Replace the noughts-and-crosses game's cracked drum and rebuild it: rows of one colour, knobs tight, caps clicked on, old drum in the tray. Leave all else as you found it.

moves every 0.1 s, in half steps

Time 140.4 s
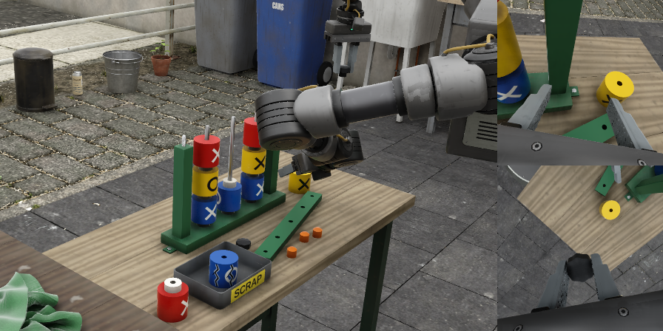C524 R568625693500600500406500465029e614530729 L540680657457557570585500552073e522614560

L564522589500522500500e526520580
L551522579500518500500e525516570
L534518557500512500500
L518514532
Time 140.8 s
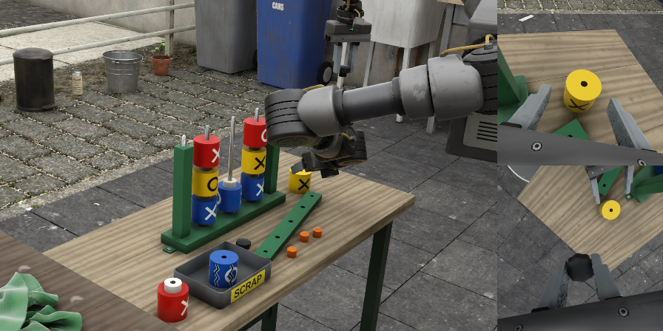C524 R568625693500600500406500465029e614530729 L549684671465557574590500543073e527618573

L508506512
hold
L500498500
hold
L499500502
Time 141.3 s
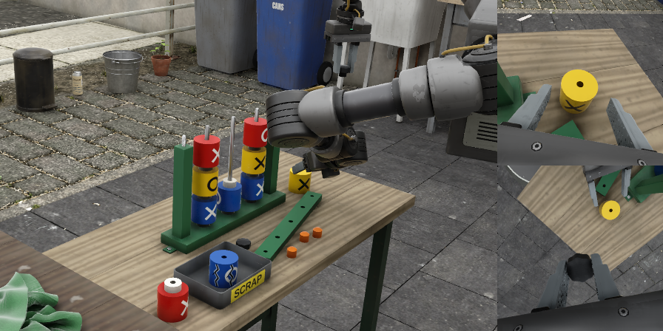C524 R568625693500600500406500465029e614530729 L549685672465557574590500543073e528619574

L496508507
L492518515
L487534527
L484544536
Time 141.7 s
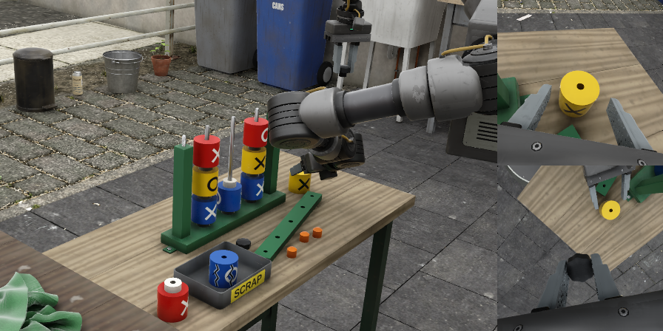C524 R568625693500600500406500465029e614530729 L548688674465557574591500543073e529620576

L482548539
L484542536
L488530524
L494518514500500500472
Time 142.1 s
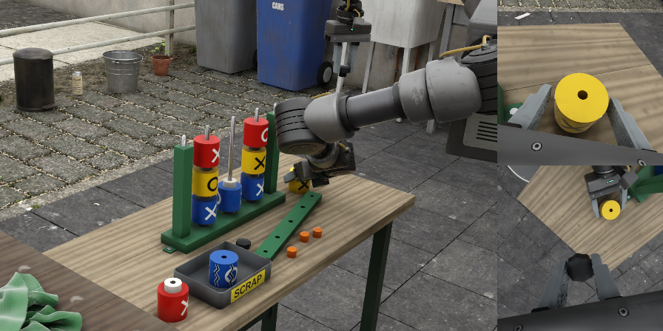C524 R568625693500600500406500465029e614530729 L545696681465557574591500543073e533625581

L495508506
L499504502
hold
hold
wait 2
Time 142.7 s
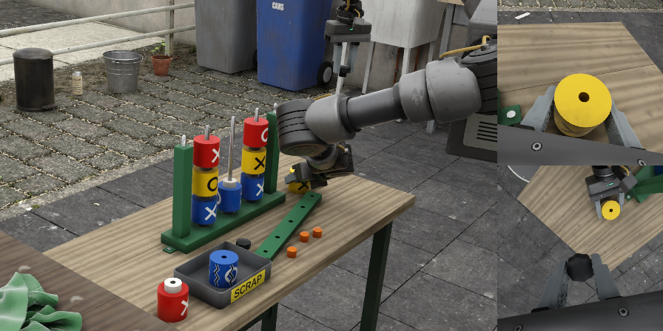C524 R568625693500600500406500465029e614530729 L544697682465557574590500543057e534625582

L500484500
L500462500
L498426499
L498398494500498500500
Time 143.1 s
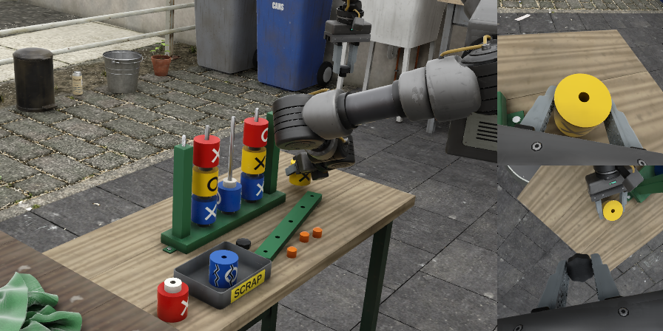C524 R568625693500600500406500465029e614530729 L544689682465557574591500543057e532622581

L499380488500496500500
L499374484500494500500e473452481
L496372478500494500500e476452484
L496374474500494500500e484456494
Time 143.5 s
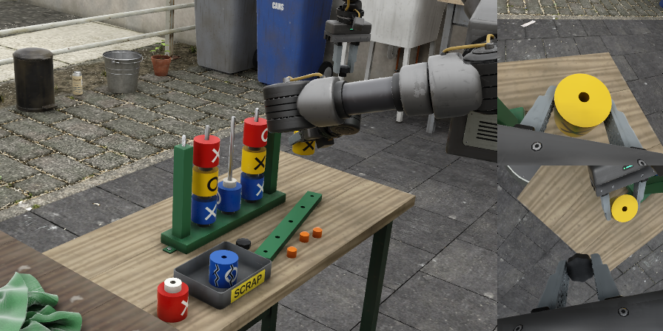C524 R568625693500600500406500465029e614530729 L544665678463558573589500545057e526613577

L495376470500492500500e488454510
L494376466500492500500e493434525
L487378462500490500500e489390533
L479382456500488500500e491336528
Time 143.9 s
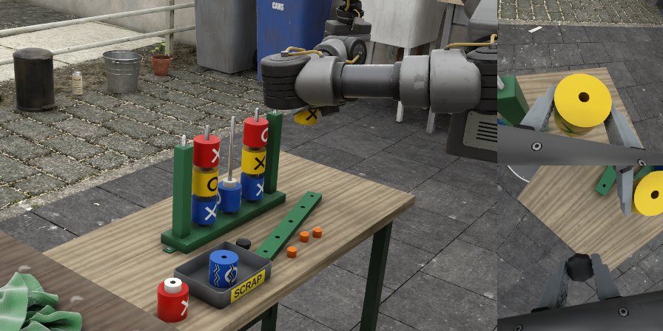C524 R568625693500600500406500465029e614530729 L543642671460557572587499550057e524601579

L465392446498486501500e493312506
L449402434498486501500e498308471
L431424422498484501500e495348435
L417444416500482500500
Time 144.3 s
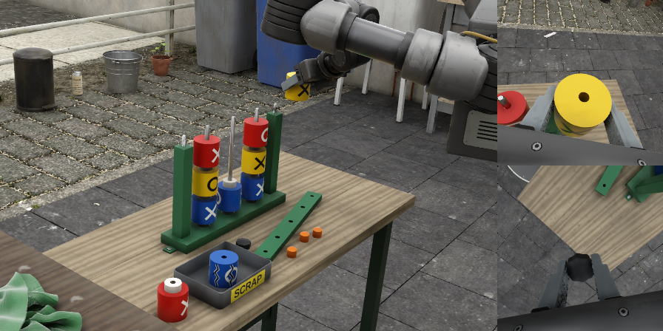C524 R569625693500600500406500465029e614530729 L533625659453557567582500558057e523567575

L406468415500480500500
L398486418500478500500
L397502420500476500500
L398510422500474500500
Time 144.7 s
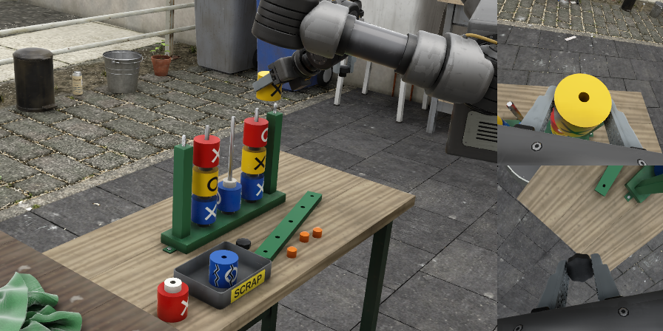C524 R568625693500600500406500465029e614530729 L514623643444557560573500569057e519565556

L399514421500474500500e490520415
L405516426500474500500
L427518443500482500500
L453520462
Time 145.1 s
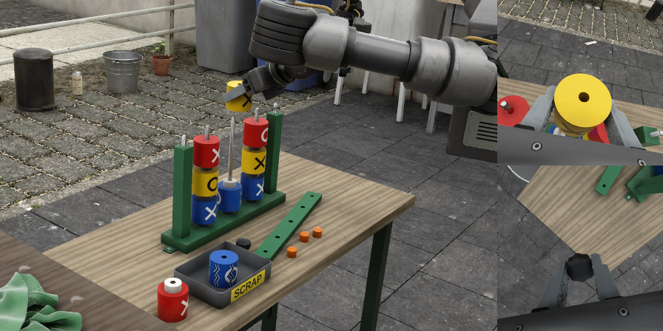C524 R568625693500600500406500465029e614530729 L498626630436558551562500578057e518569541

L478514483
L492504494501498502500
hold
hold
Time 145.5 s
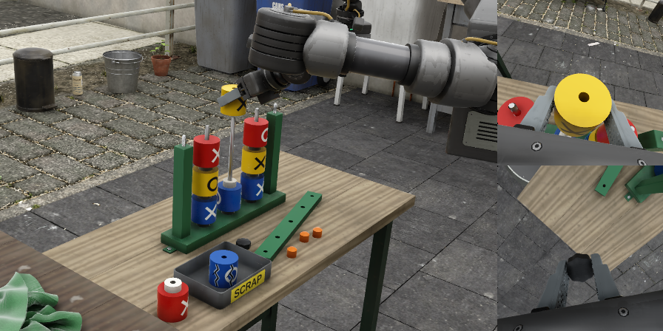C524 R568625693500600500406500465029e614530729 L496628629435557550561500579057e517572538

hold
L502502499
L502506499
L502512501
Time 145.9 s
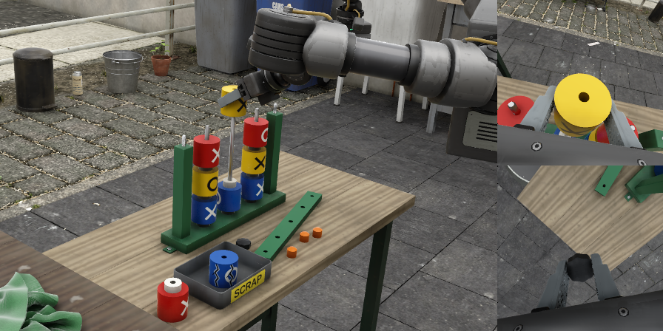C524 R568625693500600500406500465029e614530729 L496628629435557550561500579057e517572538

L502516501
L502518499
L499520498
L499534498
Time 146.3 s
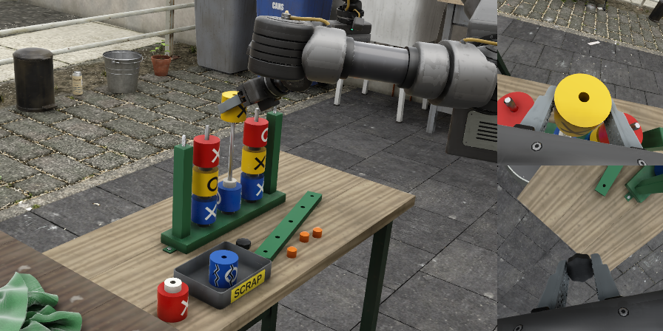C524 R568625693500600500406500465029e614530729 L496632629435557550561500579057e517575538

L500554500
L500574500
L502590499e497574484
L502600499e503580480
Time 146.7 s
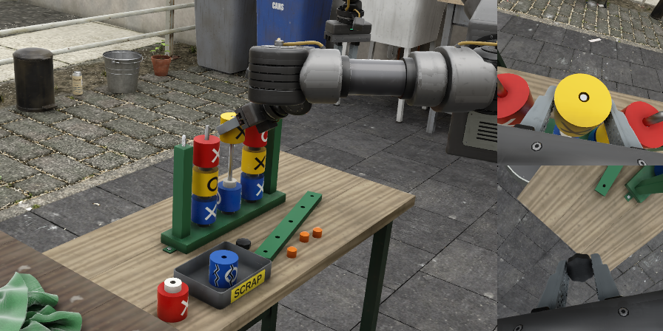C524 R568625693500600500406500465029e614530729 L496647629435557550561500579057e517586536

L502602499e506578479
L502598499
L502592499
L500572500
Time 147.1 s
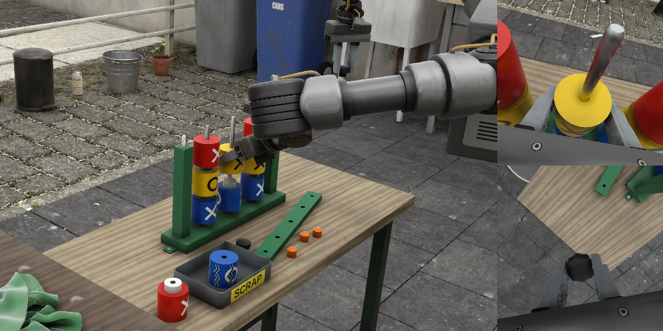C524 R568625693500600500406500465029e614530729 L496665629435557550561500579057e518601534

L502548499
L502522499
hold
L500500500
hold
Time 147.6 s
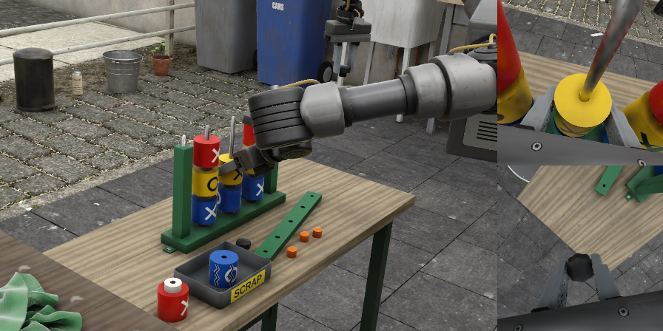C524 R568625693500600500406500465029e614530729 L496670629435557550561500579057e519605533

hold
L500500500500500500516
hold
hold
hold
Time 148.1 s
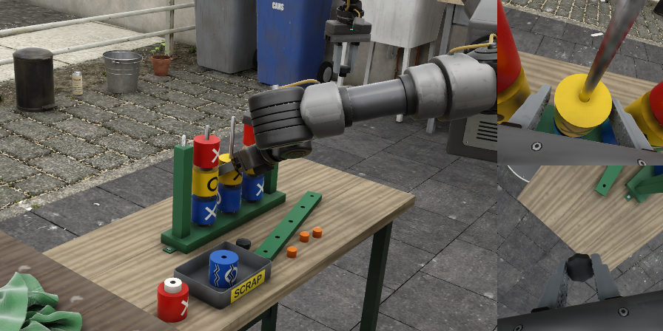C524 R568625693500600500406500465029e614530729 L496670629435557550561500579073e519605533

hold
hold
L507498496
L517494489
L534488473
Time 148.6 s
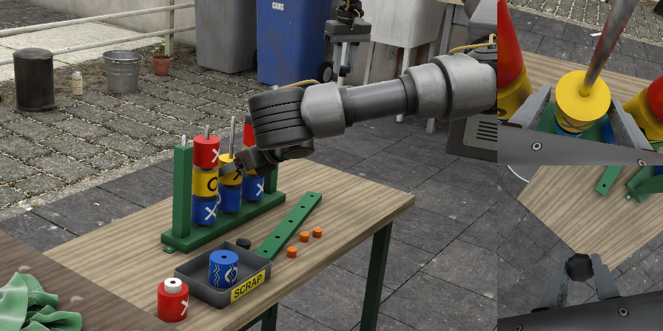C524 R568625693500600500406500465029e614530729 L498669628435557550561500579073e519605532

L548482459
L548480436
L535484414
L515492395
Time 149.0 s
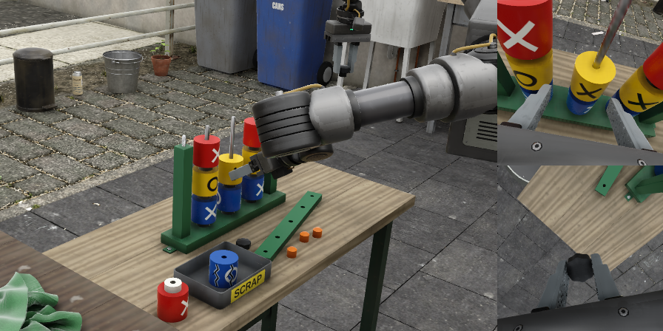C524 R568625693500600500406500465029e614530729 L506666615435557550561500579073e521604522

L497498386
L484502384
L478504383
L474506385500502500479e565482387
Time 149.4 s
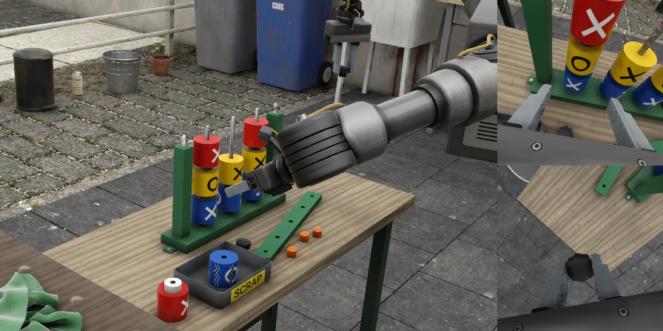C524 R568625693500600500406500465029e614530729 L504667593435557550561500579073e531604497

L472506385
L468506386500500500500
L468508386
L467508389
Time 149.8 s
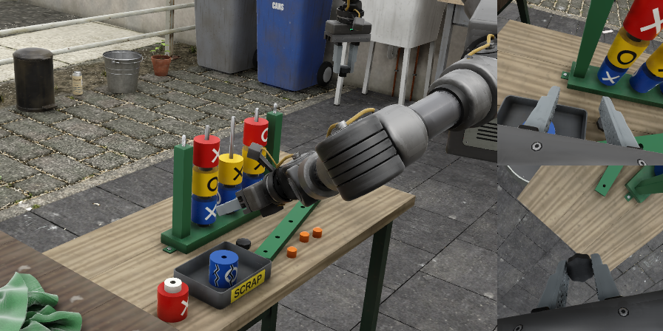C524 R568625693500600500406500465029e614530729 L498668571435557550562500579052e545599478

L467510389
L466510387
L466510387
L466510387
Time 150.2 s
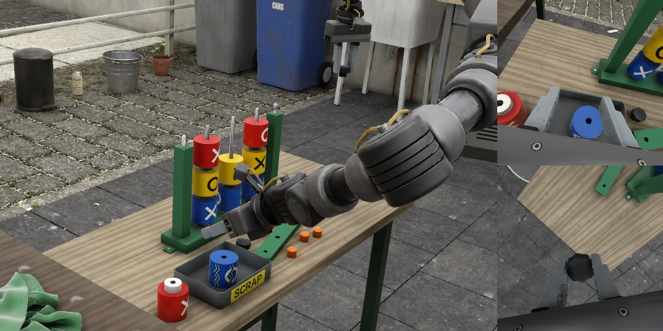C524 R568625693500600500406500465029e614530729 L492670549436557550562500579052e558595467

L465512387
L463512390
L464514394
L467514412
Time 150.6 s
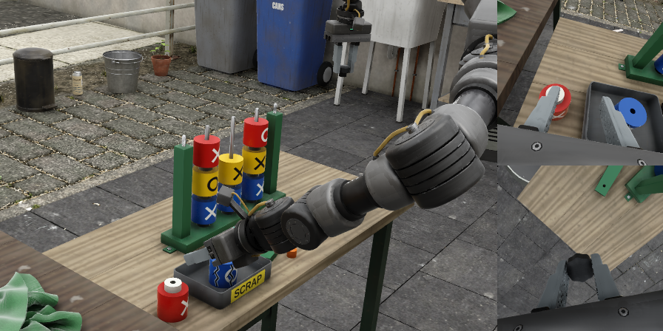C524 R568625693500600500406500465029e614530729 L486673528436557550562500579052e566592461

L475512437
L483510465
hold
L498502499
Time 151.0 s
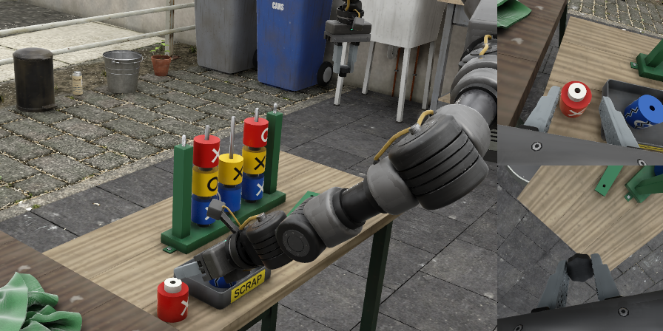C524 R568625693500600500406500465029e614530729 L483674522435557550562500579052e567592461

hold
hold
L493508506
L486518510
L475534520e456518528
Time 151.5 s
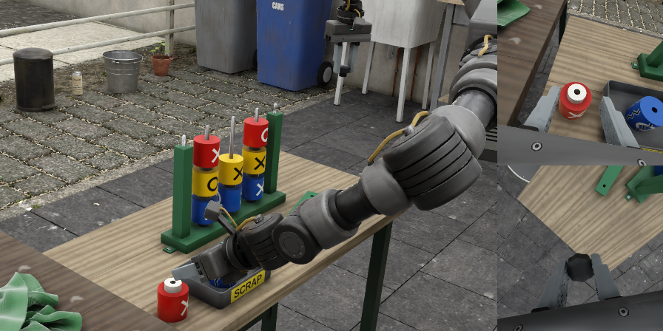C524 R568625693500600500406500465029e614530729 L481676523435557550561500579052e565593462

L468544524e450520534
L464548527e442526542
L469544524e454526536
L478530517
